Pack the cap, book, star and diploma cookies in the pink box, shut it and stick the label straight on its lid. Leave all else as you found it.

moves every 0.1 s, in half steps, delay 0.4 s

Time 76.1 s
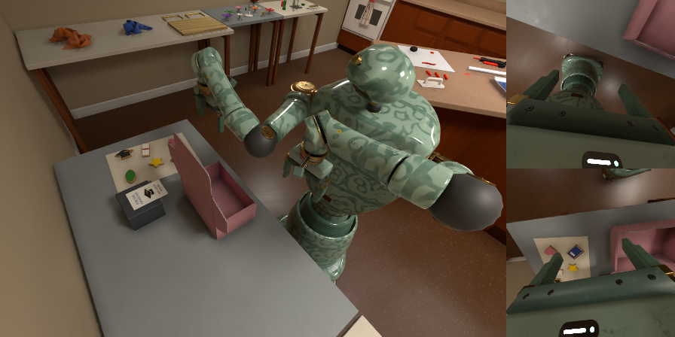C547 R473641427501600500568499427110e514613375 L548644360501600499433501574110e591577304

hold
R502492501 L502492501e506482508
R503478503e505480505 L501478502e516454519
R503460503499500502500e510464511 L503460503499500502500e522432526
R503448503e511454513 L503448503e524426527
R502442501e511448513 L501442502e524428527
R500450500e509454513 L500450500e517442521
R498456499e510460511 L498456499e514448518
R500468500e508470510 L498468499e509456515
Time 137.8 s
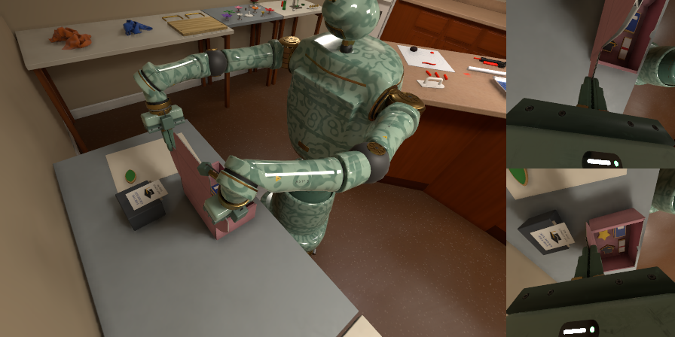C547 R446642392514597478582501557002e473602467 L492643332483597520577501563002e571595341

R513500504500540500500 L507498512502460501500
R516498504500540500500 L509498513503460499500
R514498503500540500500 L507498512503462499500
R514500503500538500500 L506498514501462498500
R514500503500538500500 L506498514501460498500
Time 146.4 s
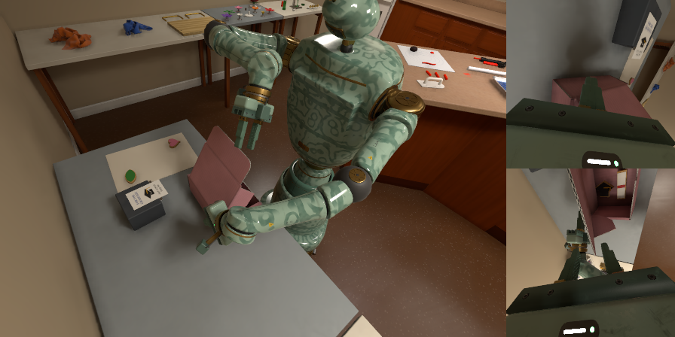C547 R504619372481581445571550550030e477579465 L479670345454576546456436563000e571616343

R498514490 L506502505
R500506496 L503500504
hold
hold
R500500500500500500482
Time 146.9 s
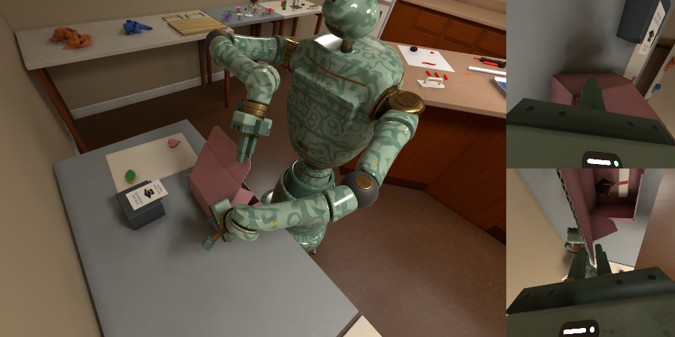C547 R503626366482581445571550550018e478584460 L481674348454576546456436563000e575618340

hold
R502498501
hold
hold
hold
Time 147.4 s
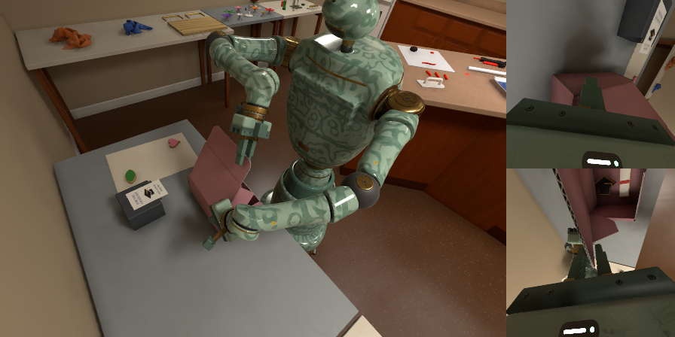C547 R503627365482581445571550550007e479585460 L482674348454576546456436563000e576618340

R504502504491500513500
R508506506482500527500
R510508507477500533500
R510508507477500533500
R508510506477500533500
R508510506476500535500
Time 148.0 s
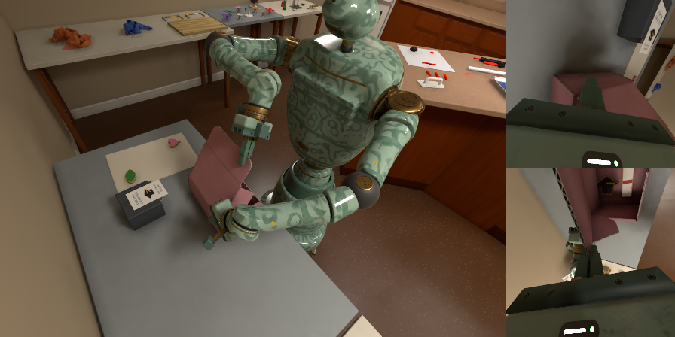C547 R504628366477578442568556548002e478585460 L482674348454576546456436563000e576618340

R508510506476498535500
R507512504478498536500
R505512503477500533500
R505512503477500533500
R504512502477500533500
